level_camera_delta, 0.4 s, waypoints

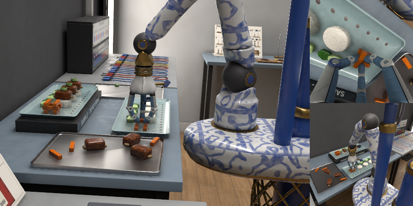R -26 408 1336, 0 100 -1, -4 -1 -100, 15, tips 0 -17 147, 13 8 145, -12 8 145. Base. Camera 450, 1 26 97, 100 -5 0

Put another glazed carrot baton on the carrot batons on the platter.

R499505500500500500485t500507498i501496500m499495499 B500500500
